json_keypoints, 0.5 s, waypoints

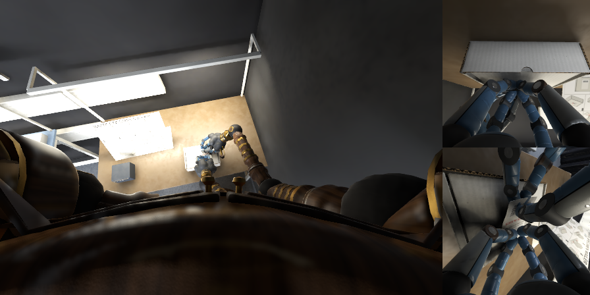R 479 127 91, -15 70 -70, 58 63 52, 7, tips 0 -9 175, 16 0 179, 1 17 180, -10 3 176. L 403 120 99, 69 15 -71, -64 58 -50, 6, tips 0 11 180, 12 0 179, -2 -14 179, -16 0 178. Base. Head 2 69. Camera 86 -1 1131, 36 1 -93, 3 -100 0
{"right": {"points": [496.0, 42.7, 174.6, 470.9, 118.3, 83.9, 486.3, 135.2, 97.6], "thumb": [0.0, -9.5, 175.2], "index": [16.2, -0.3, 179.0], "middle": [0.7, 16.8, 179.7], "ring": [-10.3, 3.1, 176.1]}, "left": {"points": [320.4, 101.2, 183.6, 394.9, 127.3, 92.3, 411.6, 112.3, 105.3], "thumb": [0.0, 11.4, 179.9], "index": [12.1, -0.4, 179.3], "middle": [-1.8, -14.2, 178.9], "ring": [-16.3, 0.2, 178.3]}, "base": [0.0, 0.0, 0.000], "head": [0.028, 1.199]}

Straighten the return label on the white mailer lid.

{"right": {"points": [493.8, 43.2, 163.0, 460.3, 109.0, 64.7, 491.7, 143.8, 92.2], "thumb": [0.0, -39.1, 187.7], "index": [16.1, -0.4, 178.9], "middle": [0.0, 15.8, 178.3], "ring": [-35.3, -10.6, 186.4]}, "left": {"points": [320.5, 101.7, 183.9, 385.9, 135.8, 85.5, 420.6, 104.6, 112.5], "thumb": [0.0, 30.5, 178.7], "index": [26.7, -0.2, 179.3], "middle": [-0.4, -23.5, 178.6], "ring": [-25.0, 0.2, 179.2]}, "head": [0.026, 1.198]}
